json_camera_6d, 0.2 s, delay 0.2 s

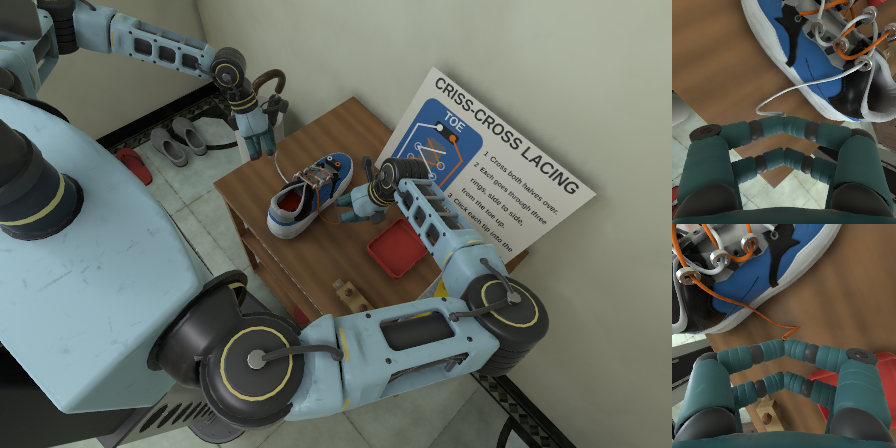R 39 -24 833, -37 28 88, 90 -10 41, 0, tips 19 -5 109, 19 6 110, -19 5 108, -19 -5 108. L -167 -167 877, 23 68 70, 14 69 -71, 0, tips 19 5 108, 19 -6 109, -19 -5 108, -19 5 108. Base. Camera 820, 9 -43 -90
{"right": {"position": [0.039, -0.024, 0.833], "rotation": [-0.206, -0.955, 0.215, 0.905, -0.102, 0.414], "gripper": 0.000, "thumb": [0.019, -0.005, 0.109], "index": [0.019, 0.006, 0.110], "middle": [-0.019, 0.005, 0.108], "ring": [-0.019, -0.005, 0.108]}, "left": {"position": [-0.167, -0.167, 0.877], "rotation": [0.963, -0.259, -0.067, 0.136, 0.690, -0.711], "gripper": 0.000, "thumb": [0.019, 0.005, 0.108], "index": [0.019, -0.006, 0.109], "middle": [-0.019, -0.005, 0.108], "ring": [-0.019, 0.005, 0.108]}, "base": [0.000, 0.000, 0.000]}

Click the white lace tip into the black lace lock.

{"right": {"position": [0.045, -0.066, 0.837], "rotation": [-0.245, -0.961, -0.131, 0.824, -0.277, 0.494], "gripper": 0.000, "thumb": [0.019, 0.005, 0.101], "index": [0.019, -0.009, 0.096], "middle": [-0.019, -0.008, 0.097], "ring": [-0.019, 0.008, 0.097]}, "left": {"position": [-0.118, -0.187, 0.875], "rotation": [0.856, -0.239, -0.458, -0.185, 0.686, -0.704], "gripper": 0.000, "thumb": [0.019, -0.003, 0.101], "index": [0.019, 0.008, 0.097], "middle": [-0.019, 0.008, 0.097], "ring": [-0.019, -0.008, 0.097]}, "base": [0.000, 0.000, 0.000]}
